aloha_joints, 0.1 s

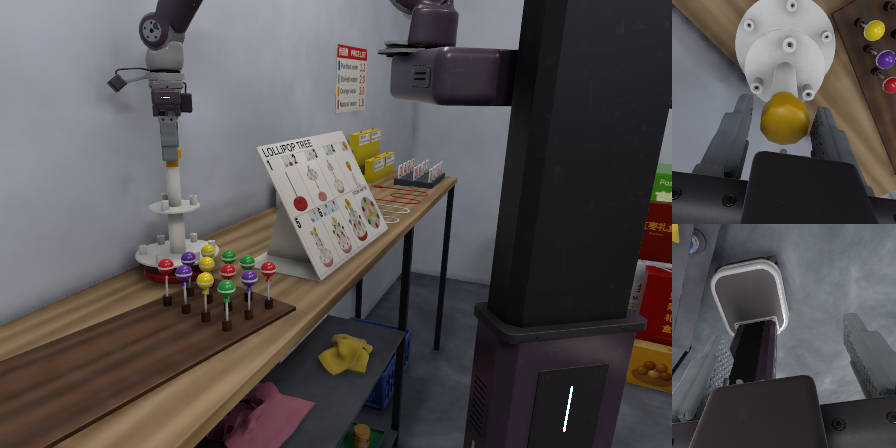R joints 13 25 12 132 0 11 -13, 329 -249 323, 0 0 -100, 0 -100 0, 94. L joints 64 47 27 69 0 37 -153, 264 613 253, 0 0 -100, -100 -4 0, 50. Torso joints 981. Base. Camera -769 512 401, 93 -22 -28, -22 -98 3
[1.126, 0.819, 0.477, 1.197, 0.007, 0.650, -2.663, 0.53, 0.225, 0.432, 0.206, 2.308, 0.002, 0.196, -0.227, 1.00, 0.981, 0.000, 0.000, 0.000]

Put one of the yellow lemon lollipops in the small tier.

[1.124, 0.709, 0.498, 1.286, 0.007, 0.651, -2.662, 0.53, 0.224, 0.433, 0.206, 2.308, 0.002, 0.196, -0.226, 1.00, 0.981, 0.000, 0.000, 0.000]
